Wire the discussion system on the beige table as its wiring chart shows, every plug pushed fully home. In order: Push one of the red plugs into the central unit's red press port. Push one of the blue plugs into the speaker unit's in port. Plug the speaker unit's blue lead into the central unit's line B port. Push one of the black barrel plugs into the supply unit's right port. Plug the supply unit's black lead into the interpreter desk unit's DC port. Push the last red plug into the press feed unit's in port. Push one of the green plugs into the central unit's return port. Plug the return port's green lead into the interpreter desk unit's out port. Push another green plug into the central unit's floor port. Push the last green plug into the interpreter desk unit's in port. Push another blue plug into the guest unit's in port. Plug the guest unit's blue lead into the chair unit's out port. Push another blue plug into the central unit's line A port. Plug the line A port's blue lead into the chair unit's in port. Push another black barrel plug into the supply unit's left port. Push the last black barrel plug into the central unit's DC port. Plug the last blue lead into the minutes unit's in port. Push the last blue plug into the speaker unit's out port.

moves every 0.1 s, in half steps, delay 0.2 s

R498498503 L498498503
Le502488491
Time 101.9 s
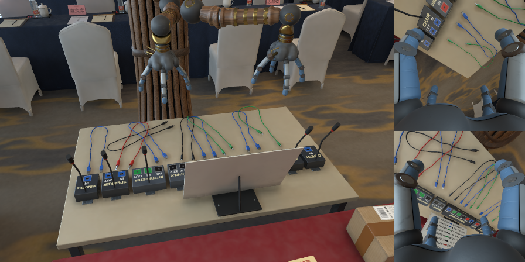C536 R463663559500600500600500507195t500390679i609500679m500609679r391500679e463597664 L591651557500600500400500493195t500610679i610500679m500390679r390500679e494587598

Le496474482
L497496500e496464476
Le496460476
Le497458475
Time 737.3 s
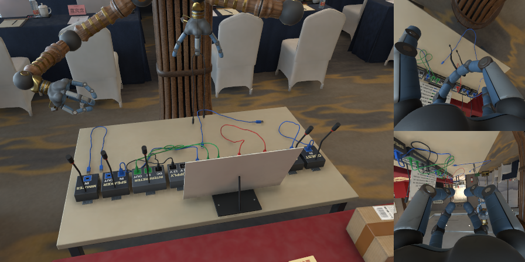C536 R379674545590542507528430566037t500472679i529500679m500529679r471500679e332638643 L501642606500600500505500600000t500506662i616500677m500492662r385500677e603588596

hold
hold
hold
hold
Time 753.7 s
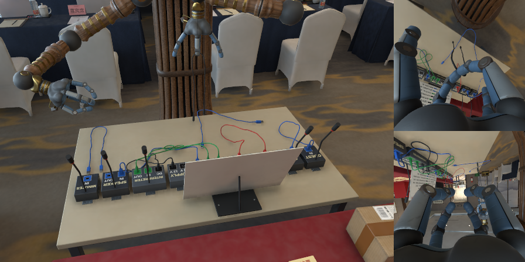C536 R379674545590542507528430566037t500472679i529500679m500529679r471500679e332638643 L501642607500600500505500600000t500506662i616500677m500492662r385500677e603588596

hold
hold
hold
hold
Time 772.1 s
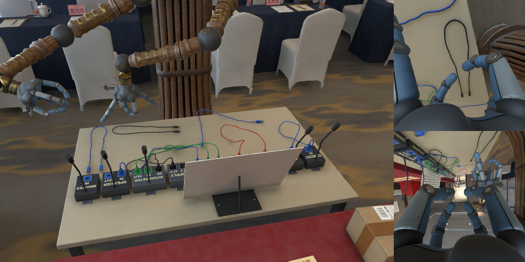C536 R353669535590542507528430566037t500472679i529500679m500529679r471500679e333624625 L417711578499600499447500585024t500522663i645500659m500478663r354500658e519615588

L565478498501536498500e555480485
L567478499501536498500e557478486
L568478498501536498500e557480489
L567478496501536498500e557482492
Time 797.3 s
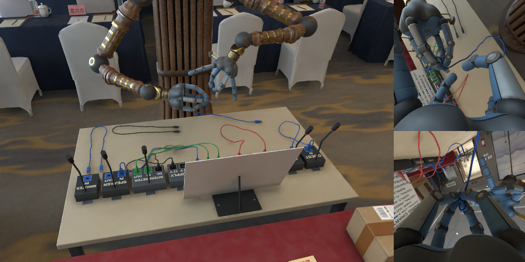C536 R509687573599511493513407535006t500487679i515501679m500513678r486500678e362673647 L519682591448580471471515594024t500522663i646500657m500478663r354500658e646624661

hold
hold
hold
hold
R510502490510504510500 L536504503501502493500
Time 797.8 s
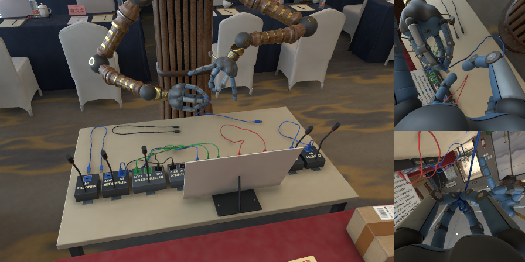C536 R509687573599511493513407535006t500487679i515501679m500513678r486500678e362673647 L519682591448580472471514595024t500522663i646500657m500478663r354500658e646624661

R523502480519510520500e461430391 L573508504503506487500e528434519
R526498480519510520500 L576508504503508487500e527432521
R521498483515510517500 L562508503501506488500e518450516
R516496487513510513500e488432409 L552506502503504490500
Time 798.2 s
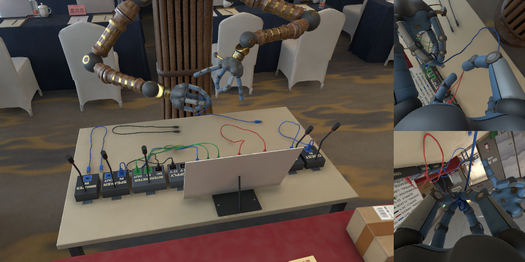C536 R512688570597521490523406525006t500487679i515501679m500513678r486500678e357666636 L529684591452584474475515596024t500522663i646500657m500478663r354500658e650617664

R517494491511508511500e507470447 L553504504503504490500
R520496488513510516500e529520490 L560506504501506488500
R522498482516514518500 L568508505503508487500
R526498477518516519500 L577508505504508485500
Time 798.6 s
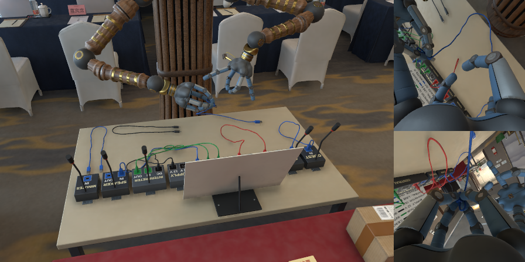C536 R517688566593534487536407512006t500487679i515501679m500513678r486500678e357655617 L544686592459588477481516597024t500522663i646500657m500478663r354500658e654605670

R530500475519518520500 L587510503504508485500
R531502474520522523500 L593512502505508484500e509444517
R532500472520524523500 L594510503505510484500
R531500474520524523500 L594510503505510484500
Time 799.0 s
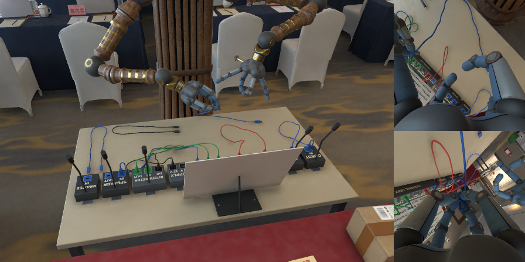C536 R523689561586548482548413495006t500487679i515501679m500513678r486500678e366663618 L560688592466592482488515598024t500522663i646500657m500478663r354500658e656597674

R531500474520524523500 L593512505505508484500
R533500475517524524500 L593510505506510482500
R533500475515526522500 L594510503506510482500
R533500475515526522500 L593510502506510482500
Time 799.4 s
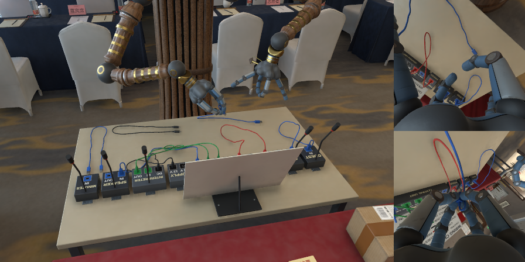C536 R529690554572565477560425473006t500487679i515501679m500513678r486500678e383669611 L582691593476596487497512599024t500522663i646500657m500478663r354500658e657587679

R533500478514526521500 L593510505506510482500e498466493
R533500475512528520500e578470437 L593510505505510484500e498464493
R531500474512530520500e580464438 L592510503507510485500e498476493
R533500475511528521500 L592510503508508483500e499482492
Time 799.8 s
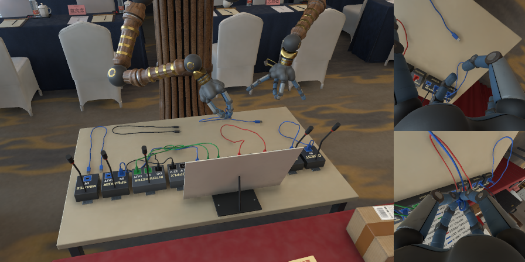C536 R537691546552581472563441449006t500487679i515501679m500513678r486499678e404665594 L607695593489599494508507599024t500522663i646500657m500478663r354500658e658578681

R533500475510528520500 L592512503508508483500e499486489
R531500474508530519500 L572508503506508487500
R531504474507530521500 L532502502
R532508469505530519500
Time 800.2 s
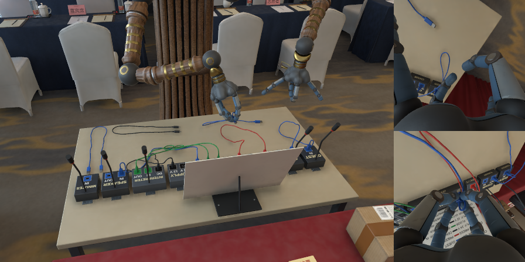C536 R544692540532590470558456431006t500487679i515501679m500513678r486499678e423656583 L627697594498600500515500599024t500522663i646500657m500478663r354500658e657575680

R530514465505530519500
R528520461502530520500
R529526457501530518500
R530530455501532518500
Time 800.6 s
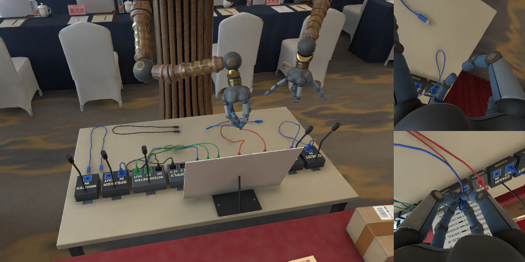C536 R550696532511595470546468417006t500487679i515501679m500513678r486500678e443648578 L628697594500600500515500599024t500522663i646500657m500478663r354500658e657575680

R530530455500532520500
R526530457498528519500
R521528461495526516500
R516528464494520513500
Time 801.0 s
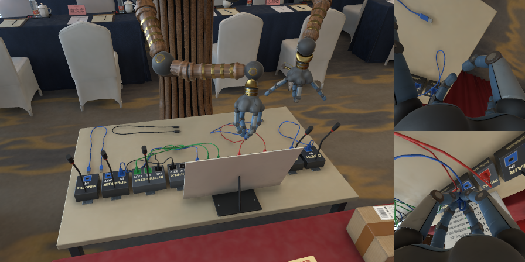C536 R557703522489595471529476408006t500487679i515501679m500513678r486500678e466638578 L628697594500600500515500599024t500522663i646500657m500478663r354500658e657575680

R512532469496510505500
R505530474497502500500
R500516484
hold
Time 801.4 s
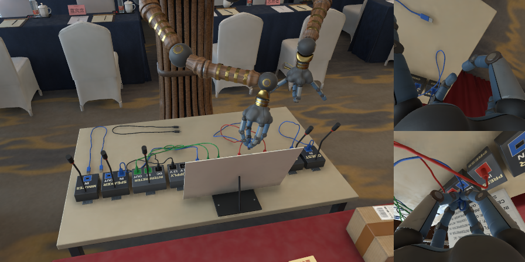C536 R560710515479594472521476405006t500487679i515501679m500513678r486500678e480632582 L628697594500600500515500599024t500522663i646500657m500478663r354500658e657575680

hold
hold
hold
hold
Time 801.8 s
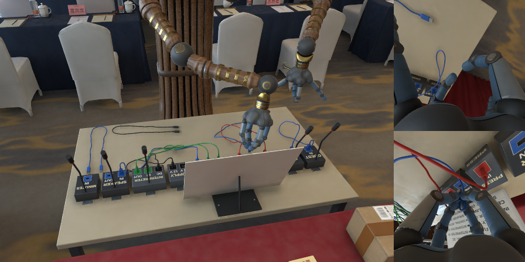C536 R560711514480593471522475406006t500487679i515501679m500513678r486499678e482632583 L627697594500600500515500599024t500522663i646500657m500478663r354500658e657575680

R496498502
R493498502
hold
R496496502
hold
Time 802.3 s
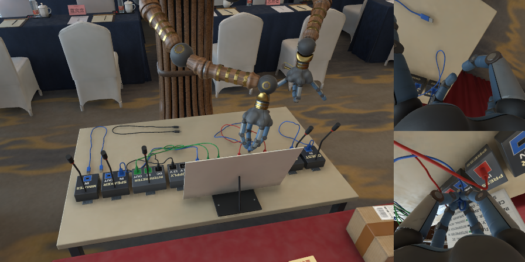C536 R560711514480593470522475406006t500487679i515501679m500513678r486499678e481632583 L627697594500600500515500599024t500522663i646500657m500478663r354500658e657575680

hold
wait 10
R497500500
R497508498
R497516495500500497500
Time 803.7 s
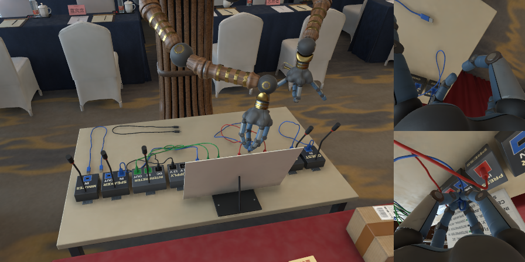C536 R560711514480593470522475406006t500487679i515501679m500513678r486499678e481632583 L627697594500600500515500599024t500522663i646500657m500478663r354500658e657575680

R497518495
R495518496
R497514500
R496514502
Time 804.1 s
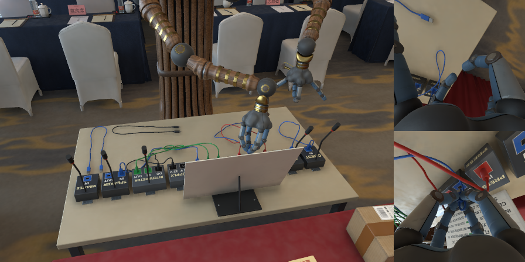C536 R559715512481594471521475406006t500487679i515501679m500513678r486499678e482633583 L628697594500600500515500599024t500522663i646500657m500478663r354500658e657575680

R496512502
R497512500
hold
R494506501
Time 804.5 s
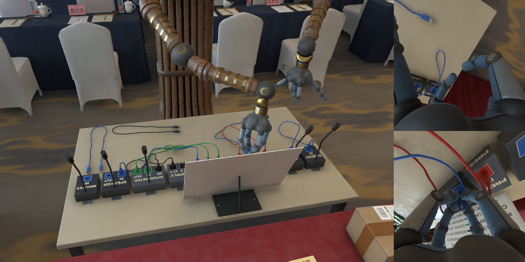C536 R560717512481594470522475406006t500487679i515501679m500513678r486499678e483633584 L627697594500600500515500599024t500522663i646500657m500478663r354500658e657575680

hold
hold
hold
hold
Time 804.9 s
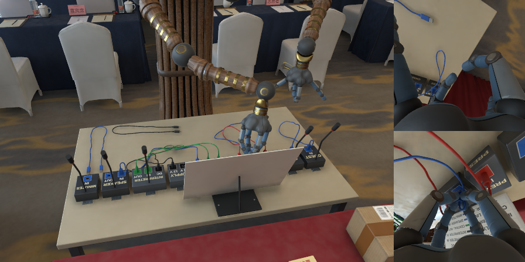C536 R560718512482594470522474406006t500487679i515501679m500513678r486499678e483633585 L627697594500600500515500599024t500522663i646500657m500478663r354500658e657575680

R496508499500516500500
R496512499500524500500
R496508502499506502500
R493508502499482502500e482510491 L499498502
R492508501499472502500e466516486
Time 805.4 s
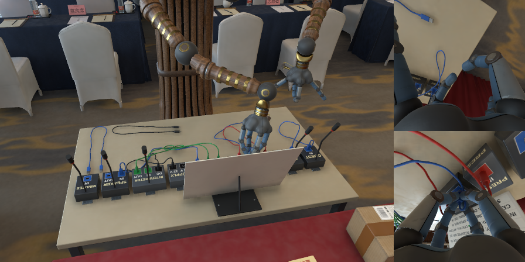C536 R560718512479594472514475404006t500487679i515500679m500513678r486500678e487632586 L627697594500600500515500599024t500522663i646500657m500478663r354500658e657575680

R492508501500474500500
R494506501500496500500
R496506502500518500500
R498506503499518502500
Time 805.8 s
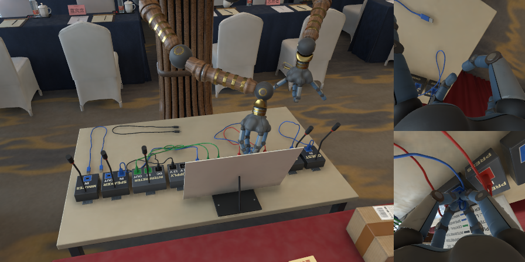C536 R560719512485594469530474408006t500487678i515501679m500513678r486499678e479635583 L627697594500600500515500599024t500522663i646500657m500478663r354500658e657575680

hold
hold
hold
hold
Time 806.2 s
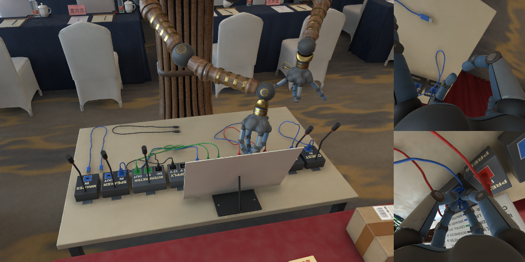C536 R560719512481593470522474406006t500487678i515501679m500513678r486500678e483634584 L628697594500600500515500599024t500522663i646500657m500478663r354500658e657575680

hold
hold
hold
hold
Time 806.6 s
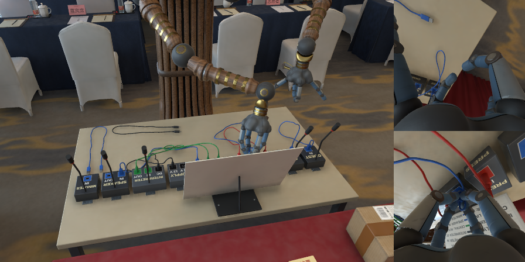C536 R560719512482593470522474406006t500487678i515501679m500513678r486500678e483634584 L628697594500600500515500599024t500522663i646500657m500478663r354500658e657575680

hold
R494512501
R494518501
R494524501
R493528499
hold
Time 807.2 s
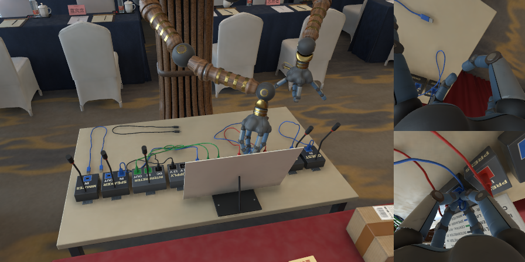C536 R560720512482593469522473406006t500487678i515501679m500513678r486500678e484634585 L627697594500600500515500599024t500522663i646500657m500478663r354500658e657575680

hold
hold
R494520501
hold
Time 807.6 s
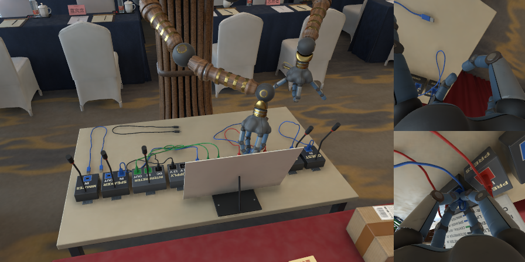C536 R560720512482593469522473406006t500487678i514501678m499513678r486500678e484634585 L627697594500600500515500599024t500522663i646500657m500478663r354500658e657575680

R494524501
R494528501
hold
hold
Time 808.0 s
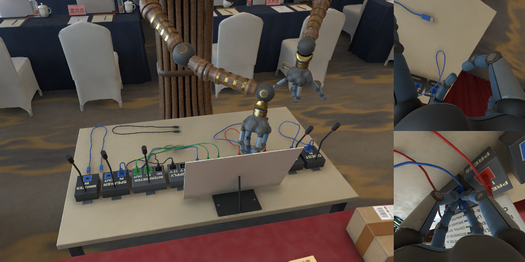C536 R560720512482593469522473406006t500487678i514501678m499513678r486500678e485633585 L627697594500600500515500599024t500522663i646500657m500478663r354500658e657575680

R494514501
R494504501t500528480i461499469m501461469r539500469
R494502501t500520486i470499478m501471478r530500479
Rt500504495i490499492m501492493r509500493
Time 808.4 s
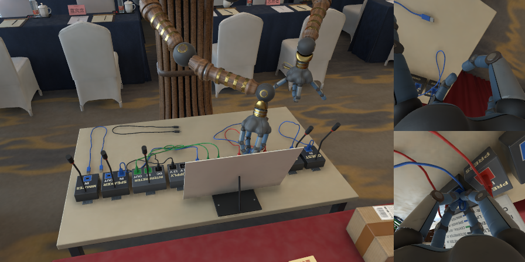C536 R560720512482594470522474406006t500487678i514501678m499513678r486500678e484634585 L627697594500600500515500599024t500522663i646500657m500478663r354500658e657576680

Rt500492500i506499500m501508500r494501500
Rt500491501i508499501m501510501r492501501
Rt500491502i508499501m501510502r491501502
Rt500496501i507500502m500505502r493500502
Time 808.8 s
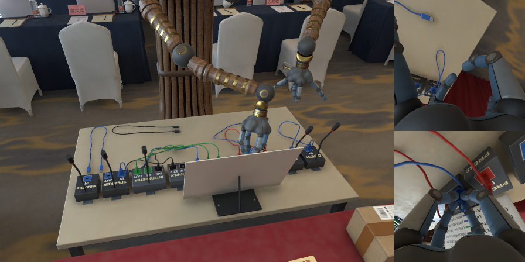C536 R560720512482594470522474406013t500483678i517500678m500516677r483500677e483634585 L628697594500600500515500599024t500522663i646500657m500478663r354500658e657575680

Rt500499500i506500501r495500501
R495496503t500497500i508500502m500502500r493500501
R496476505t500492500i512500501m500505499r489500500
R498454509t500494500i512500501r488499500
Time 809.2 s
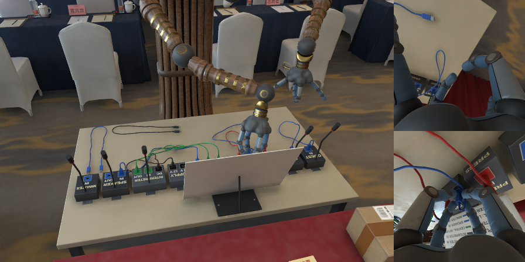C536 R560720512482594470522474406026t500477679i522500678m500523679r477500679e483634585 L628697594500600500515500599024t500522663i646500657m500478663r354500658e657575680

R506436518t500497500i510501501m500504500r489499501
R513430528e507474491
R520428536502500501500i499501500r500500501e513470493
R523432541i494500499r505500500
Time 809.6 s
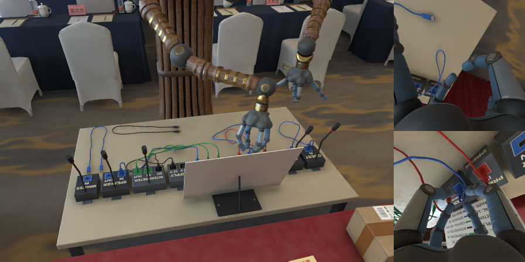C536 R561712513482593469522473406037t500471679i534500679m500528678r467500678e480633583 L628697594500600500515500599024t500522663i646500657m500478663r354500658e657575680

R515458530r506500500
Ri496500500
hold
Rr501500500
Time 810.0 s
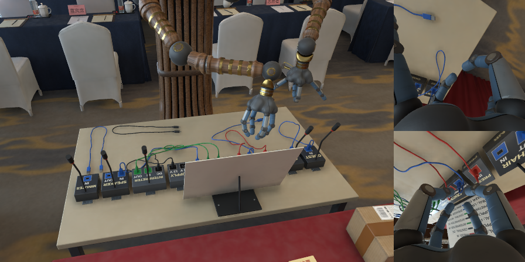C536 R565699521481593470522474406038t500471679i530500678m500528679r469500679e481629581 L628697594500600500515500599024t500522663i646500657m500478663r354500658e657575680

R496496505501498498500r501500500
R485490519505486497500
R470482535509474495500
R463478540512468491500
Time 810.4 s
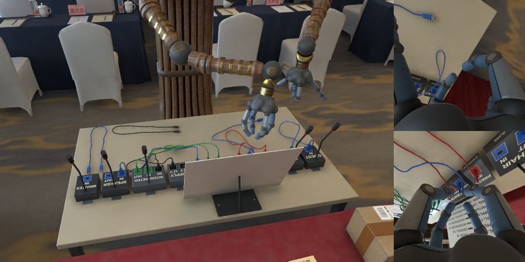C536 R565699521482594470522474406038t500471679i529500679m500528679r471500679e480630581 L628697594500600500515500599024t500522663i646500657m500478663r354500658e657575680

R465480541512466491500
R468482541509466492500
R468482541509466492500e437518489
R466480540509466492500
